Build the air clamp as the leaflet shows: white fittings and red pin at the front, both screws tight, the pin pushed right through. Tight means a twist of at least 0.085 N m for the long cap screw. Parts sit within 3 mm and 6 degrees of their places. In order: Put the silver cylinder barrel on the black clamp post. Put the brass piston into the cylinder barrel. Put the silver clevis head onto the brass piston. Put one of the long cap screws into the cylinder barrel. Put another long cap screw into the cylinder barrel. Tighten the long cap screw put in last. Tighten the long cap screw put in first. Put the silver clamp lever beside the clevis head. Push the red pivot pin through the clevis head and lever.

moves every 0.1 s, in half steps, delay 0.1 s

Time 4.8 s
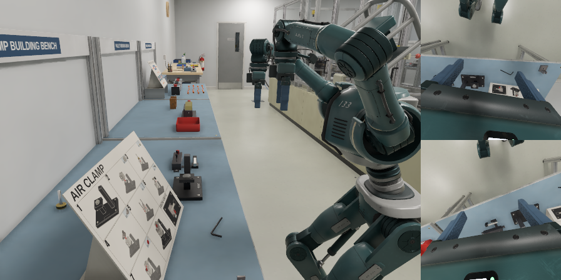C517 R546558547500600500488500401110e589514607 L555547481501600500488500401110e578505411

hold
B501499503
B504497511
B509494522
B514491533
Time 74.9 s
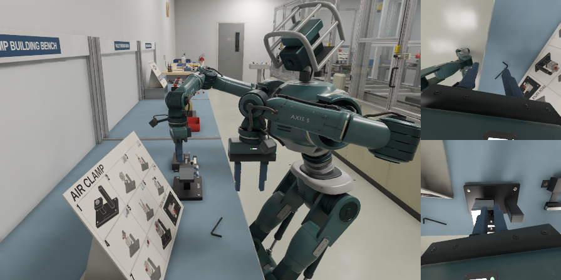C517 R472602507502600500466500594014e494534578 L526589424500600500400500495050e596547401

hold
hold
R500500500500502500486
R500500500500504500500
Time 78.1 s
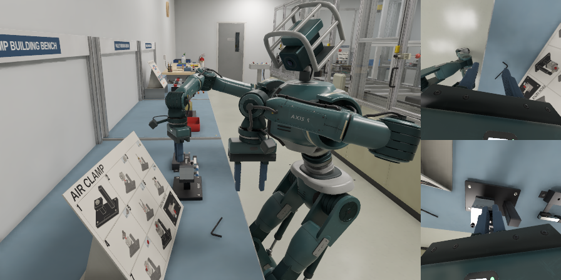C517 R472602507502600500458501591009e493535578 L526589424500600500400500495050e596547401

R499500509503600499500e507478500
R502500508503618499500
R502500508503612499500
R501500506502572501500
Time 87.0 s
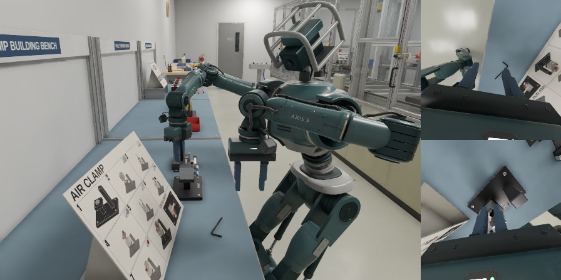C517 R472602509501600500547499588014e495531578 L526589424500600500400500495050e596547401

R500500493500400500500
R500500493498382499500
R500500493497386501500
R501500496497428501500
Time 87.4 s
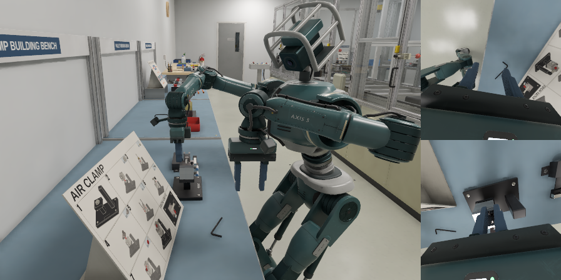C517 R472602507502600500486500599014e493534578 L526589424500600500400500495050e596547401

R501500498500472500500
hold
hold
R500500500500502500486
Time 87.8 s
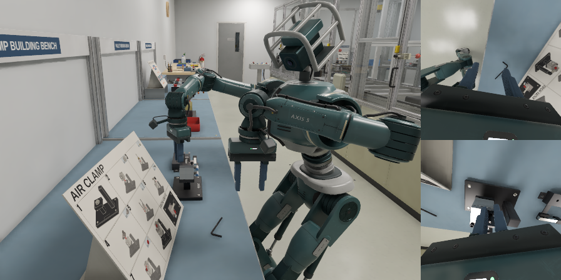C517 R472602507502600500455501589014e493536578 L526589424500600500400500495050e596547401

R500500500500504500500e503492499
R499500502500514500500
R499500502500528500500
R499500504502564501500
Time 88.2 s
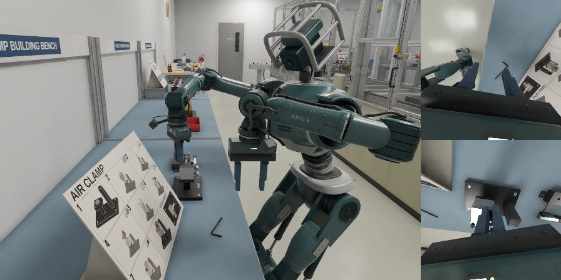C517 R472602507502600500459501591009e493535577 L526589424500600500400500495050e596547401

R500500507502600501500
R502500508502618501500
R502500508503614499500
R501500506501572498500
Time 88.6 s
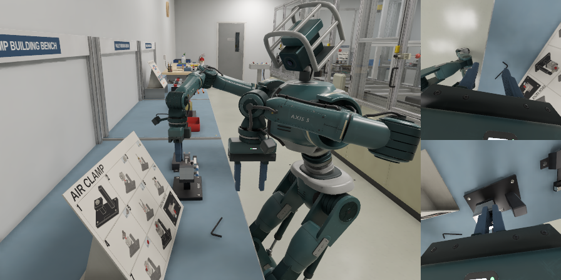C517 R472602508501600500521500598009e494532578 L526589424500600500400500495050e596547401

R501500503501528498500
R500500500
hold
R500500500500498500510
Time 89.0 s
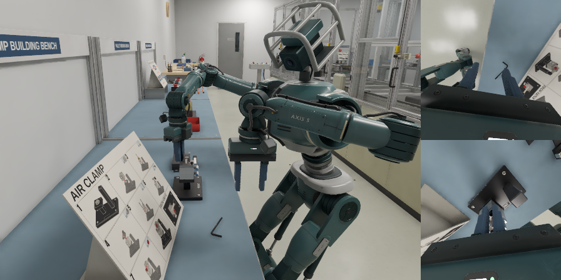C517 R472602509502600500551499586009e495531578 L526589424500600500400500495050e596547401

R500500500500498500505
R500500500500496500500
R498500499500488500500
R499500497500472500500
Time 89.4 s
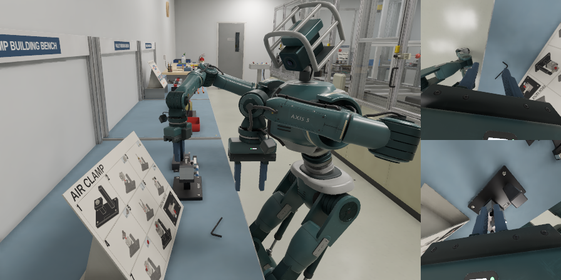C517 R472602509502600500550499587014e495531578 L526589424500600500400500495050e596547401

R499500494500436500500
R499500494499400502500e497512498
R500500493497382501500
R500500493498386499500
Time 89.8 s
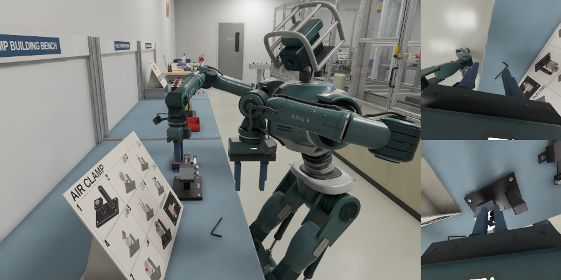C517 R472602508501600500508500600014e494533578 L526589424500600500400500495050e596547401

R501500496498428499500
hold
R500500500500496500500
R500500500
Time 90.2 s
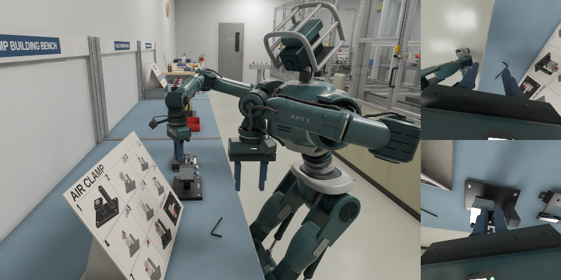C517 R472602507502600500455501590014e493536578 L526589424500600500400500495050e596547401

hold
R500500500500500500486
R500500500
R500500500500504500500
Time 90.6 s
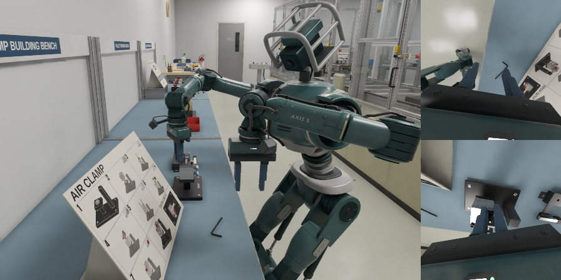C517 R472602507502600500455501589011e493536578 L526589424500600500400500495050e596547401

R499500502502512501500
R501500503502528501500
R499500504502564501500
R500500507500600500500
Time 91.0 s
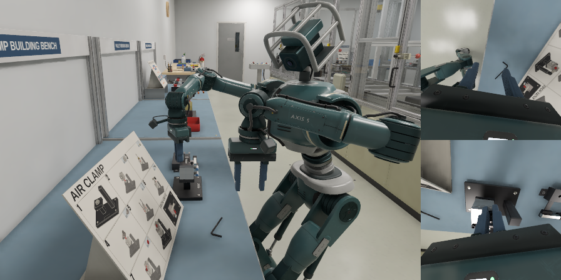C517 R472602507501600500464500593009e493535577 L526589424500600500400500495050e596547401

R502500508502618501500e507476500
R502500508503612499500
R502500504501572498500
R502500501501528498500
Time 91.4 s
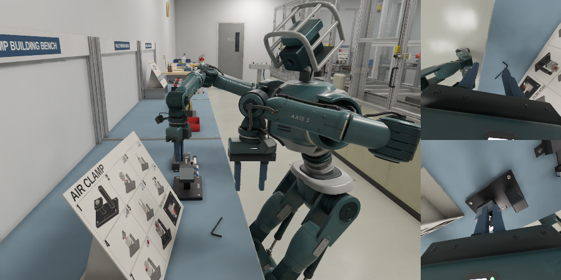C517 R472602508501600500540500592009e495531578 L526589424500600500400500495050e596547401

R500500500
hold
R500500500500500500510
R500500500500500500505
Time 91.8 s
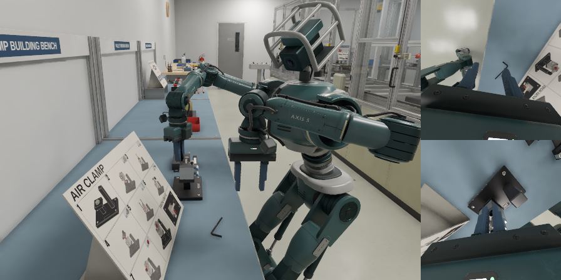C517 R472602509502600500551499586009e495530578 L526589424500600500400500495050e596547401

R500500500500496500500
R498500499500486500500
R499500497500472500500
R499500494500436500500
